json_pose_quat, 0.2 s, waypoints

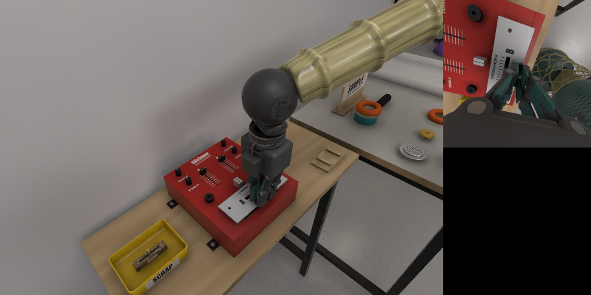R 488 -90 112, 0 0 -100, -98 -18 0, 7. Camera 208 162 564, 66 -37 -65, -54 -84 -6
{"arm": {"position": [0.488, -0.090, 0.112], "rotation": [0.000, -0.767, 0.641, -0.001], "gripper": 0.007}}

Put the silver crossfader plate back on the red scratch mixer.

{"arm": {"position": [0.488, -0.090, 0.107], "rotation": [0.001, -0.767, 0.641, -0.002], "gripper": 0.000}}
